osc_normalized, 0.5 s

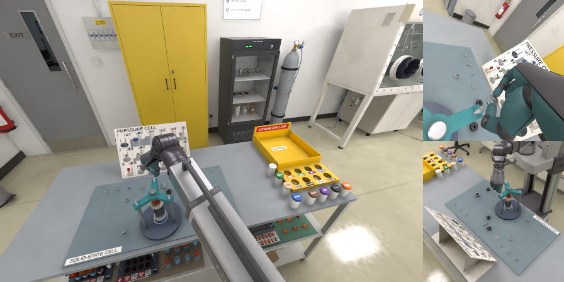R 530 460 244, 3 4 -100, 56 82 5, 0, tips 18 32 104, 19 61 104, 7 33 75, -8 29 68, -17 31 60. Base. Camera 42 177 757, 82 4 -57, 5 -100 0

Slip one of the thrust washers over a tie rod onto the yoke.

[-0.050, -0.043, -0.095, -0.003, 0.000, -0.227, 0.99, 0.000, 0.000, 0.000, 0.000, 0.000, 0.000, 0.000, 0.000, 0.000, 0.000, 0.000, 0.000, 0.000, 0.000, 0.000, 0.000, 0.000, 0.000]
